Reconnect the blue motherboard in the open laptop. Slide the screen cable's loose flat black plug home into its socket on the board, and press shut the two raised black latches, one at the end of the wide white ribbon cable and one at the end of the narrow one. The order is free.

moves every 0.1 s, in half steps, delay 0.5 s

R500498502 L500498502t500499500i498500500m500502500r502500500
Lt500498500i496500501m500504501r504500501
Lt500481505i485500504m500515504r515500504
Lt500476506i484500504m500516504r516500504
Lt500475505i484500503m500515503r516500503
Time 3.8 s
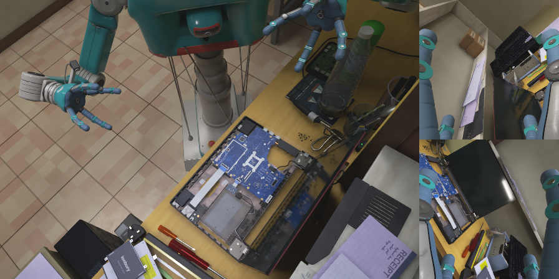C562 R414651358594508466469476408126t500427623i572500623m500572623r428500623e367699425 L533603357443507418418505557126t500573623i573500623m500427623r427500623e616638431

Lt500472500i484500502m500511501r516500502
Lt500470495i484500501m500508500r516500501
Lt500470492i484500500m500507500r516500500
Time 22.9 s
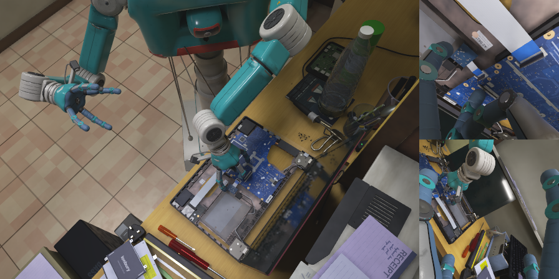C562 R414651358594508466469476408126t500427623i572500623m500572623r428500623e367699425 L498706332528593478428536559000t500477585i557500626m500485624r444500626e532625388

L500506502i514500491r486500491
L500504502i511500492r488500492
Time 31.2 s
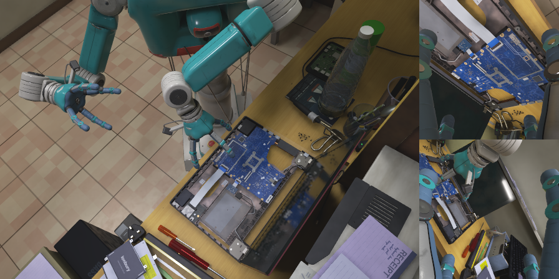C562 R414651358594508466469476408126t500427623i572500623m500572623r428500623e367699425 L483684344532591474429541557126t500573623i573500623m500427623r427500623e524610393

hold
hold
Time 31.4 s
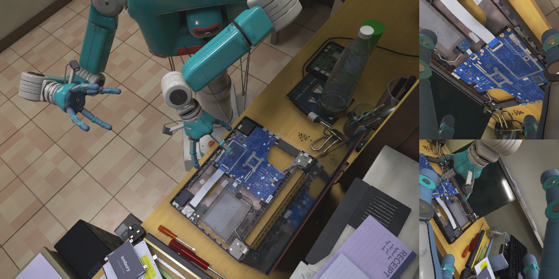C562 R414651358594508466469476408126t500427623i572500623m500572623r428500623e367699425 L483684344532591475429541557126t500573623i573500623m500427623r427500623e524610393

done
